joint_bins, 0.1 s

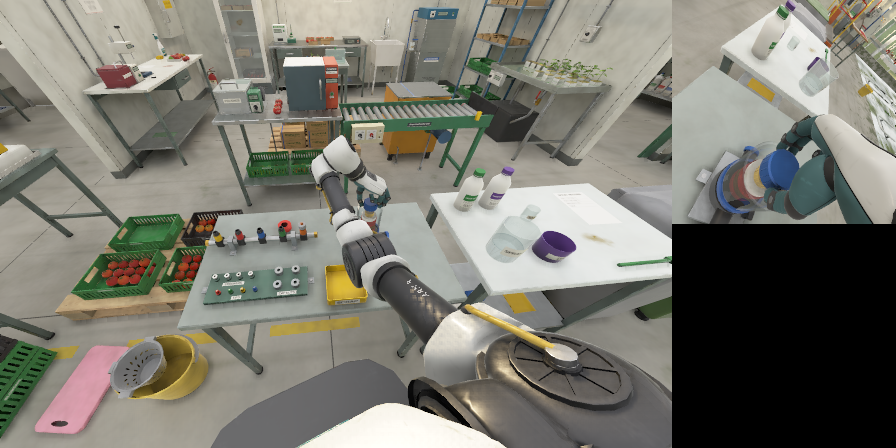R joints 52 3 52 -37 -113 96, 560 -360 185, 0 0 -100, -35 -94 0, 45, tips 15 17 124, 23 77 126, 6 77 125, -10 40 66, -22 39 60. Torso joints 462. Base. Head -22 46. Camera 67 -34 685, 64 -26 -72, -38 -93 0

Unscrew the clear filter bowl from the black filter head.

127 128 129 128 129 126 102 128 127 128 128 128 128 128 128 128 128 128 128 128 128 128 128 128 128 128 128 128
